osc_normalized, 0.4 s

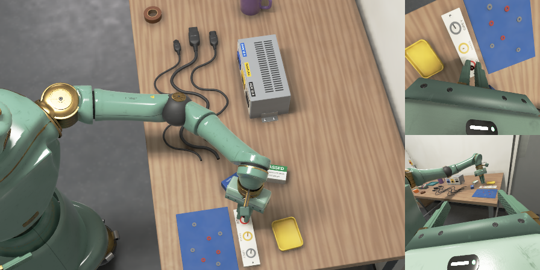R 415 -109 1019, 27 96 -7, 96 -26 5, 110. L 641 391 859, 7 -25 -97, -96 -29 0, 11. Camera 1078 -168 2593, -35 34 -87, 74 67 -3

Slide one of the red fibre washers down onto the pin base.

[0.000, 0.000, 0.000, 0.000, 0.000, 0.000, -1.00, -0.004, 0.018, -0.029, 0.000, 0.000, 0.000, 0.84]
